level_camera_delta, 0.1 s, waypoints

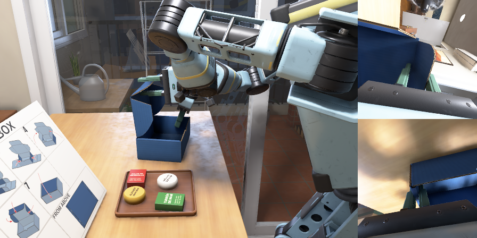R -9 448 1089, -35 93 6, -17 0 -99, 9. L -122 269 974, -99 8 14, -8 -100 2, 34. Base. Camera 496, -1 37 93, 100 1 0

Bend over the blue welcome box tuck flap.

R500507500499500500491 L504511500504500525493 B500500500
